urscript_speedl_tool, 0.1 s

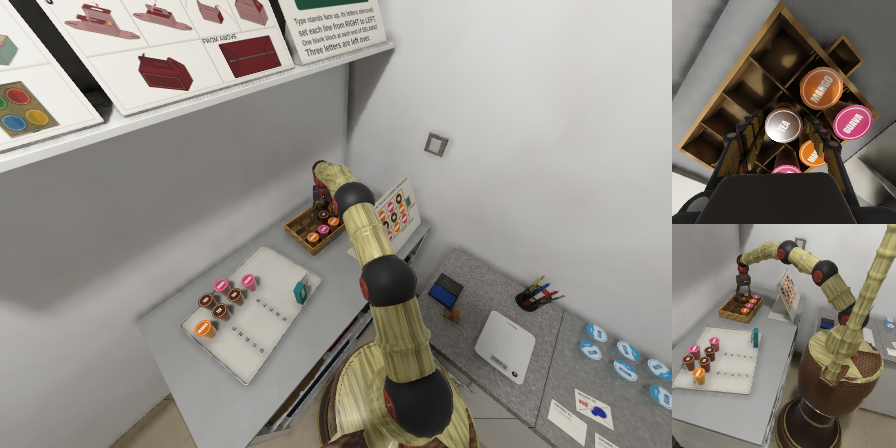R -62 852 798, -1 100 -1, 100 1 2, 65. Base. Camera 1752, 0 76 65, 100 0 0

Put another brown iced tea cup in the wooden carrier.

speedl(in_tool([0.004, -0.002, -0.088, 0.00, 0.00, 0.00]), a=5)
rq_move(129)
set_base([0.000, 0.000, 0.00])
